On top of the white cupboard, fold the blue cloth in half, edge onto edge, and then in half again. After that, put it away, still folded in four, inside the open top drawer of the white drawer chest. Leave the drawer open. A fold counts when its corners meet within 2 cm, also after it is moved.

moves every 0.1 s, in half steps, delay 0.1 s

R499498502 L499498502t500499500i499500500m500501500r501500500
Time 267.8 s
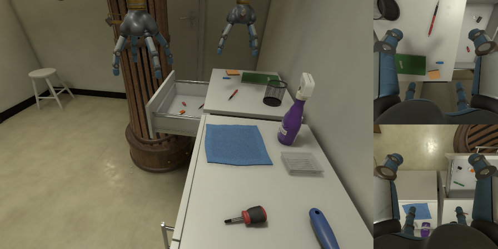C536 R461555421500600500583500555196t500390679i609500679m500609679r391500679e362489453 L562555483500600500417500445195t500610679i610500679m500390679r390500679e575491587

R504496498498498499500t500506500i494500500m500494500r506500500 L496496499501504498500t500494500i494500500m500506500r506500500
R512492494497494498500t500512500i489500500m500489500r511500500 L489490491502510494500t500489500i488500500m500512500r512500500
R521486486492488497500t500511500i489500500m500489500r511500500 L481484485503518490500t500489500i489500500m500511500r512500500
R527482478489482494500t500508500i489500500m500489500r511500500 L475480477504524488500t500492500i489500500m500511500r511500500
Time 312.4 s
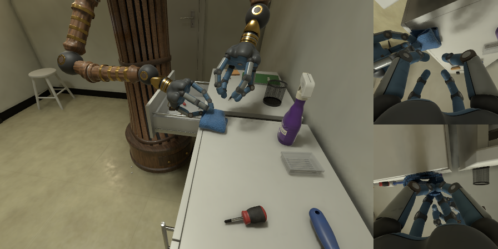C536 R522593403585536462551426544004t500487678i510498678m495510679r487501682e364566466 L539573395465578448589544507050t500535679i535500679m500465679r465500679e574442503

R500504503488494509500 L505502484501506498500
hold
hold
L500496503
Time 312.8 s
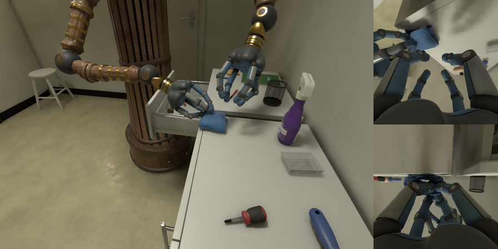C536 R522595403584538462553434553004t500487678i510498678m495510679r487501682e363564463 L540574390463579452590544503050t500535679i535500679m500465679r465500679e572445500

hold
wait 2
R500500503
hold
hold
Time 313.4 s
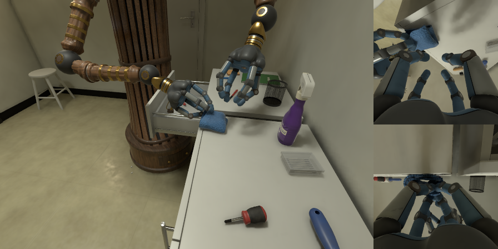C536 R522595403584538462553434553004t500487678i510498678m495510679r487501682e363564463 L540574390463579451590544503050t500535679i535500679m500465679r465500679e572445500

R499498504i461502466m504458464 L495518491e503538490
R501496506t500515488i475502479m504473477r534499472 L488542480e504564485
Rt500485499i512502498m504509496r497499493 L485558478
R503496502t500459503i540503501m504536501r465499497 L485558480
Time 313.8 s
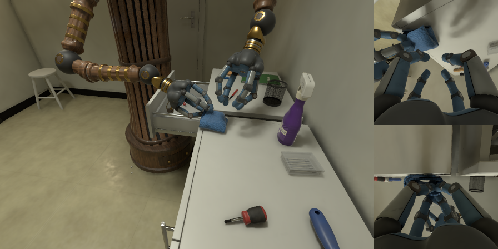C536 R522595403584538462553434553004t500487677i510497677m495510678r486501682e363564463 L538579388463579451590544503050t500535679i535500679m500465679r465500679e573451499

R500496503t500464503i539503503m504543502r460499499 L487554490
R499494504t500472501i537502503m503538503r462500501 L492546501
R496496505t500484500i517500501m502518501r483500500 L496536505
Rt500486501i506500500m501506500r495500500 L499530504
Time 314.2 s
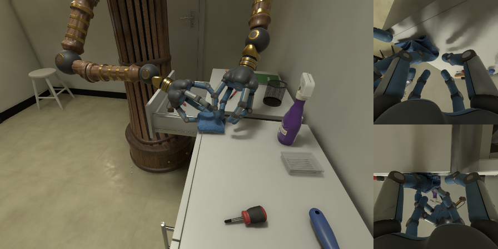C536 R522594403584538462553434553078t500453678i549500679m499550679r450500679e363564463 L536591385463579451590544503050t500535679i535500679m500465679r465500679e571463495

R492502504t500489501 L500522503
R485502506t500490501m500499500 L502514501i501500500
R473502512 L500508503
R458502515t500491502 Li503503501
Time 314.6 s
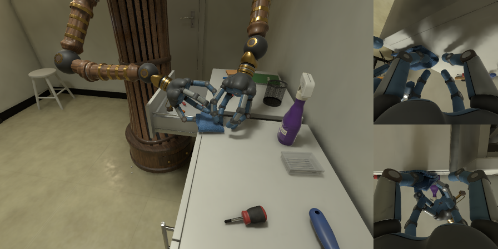C536 R520593404585538462553434554091t500445677i555500679m500555679r445500679e362564464 L536596385463579451590544503050t500535679i533498678m500465679r465500679e571468495

R439506513500498500500
R425510507500494497500t500497502 Li501501501
R420516498500492497500t500505500 L492496504
R421524491500490497500t500508499 L483496505i500499500
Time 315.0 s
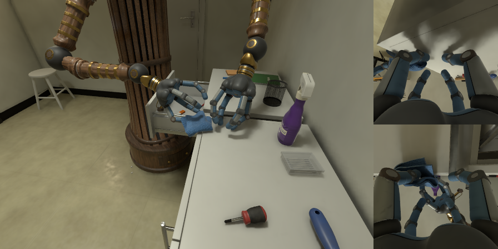C536 R508594407585537463552434555098t500437680i555500679m500555679r445500679e349559466 L535597385463579451590544503050t500535679i535501679m500465679r465500679e571468495

R427524486500490497500 L478498505
R436520488501490498500 L478498508
R448516492500492500500t500501500 L481498508
R462512493498494499500 L485494506
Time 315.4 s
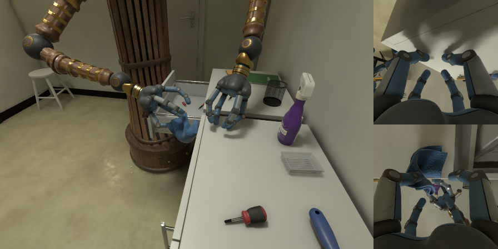C536 R492599404588535469547433558091t500444679i555500679m500555679r445500679e336545461 L531597386463579451590544503050t500535679i535500679m500465679r465500679e570467494

R484506498 L491476505
R502502501 L498456509
R509500502 L503436522499496502500
R513500500 L503426541499492502500
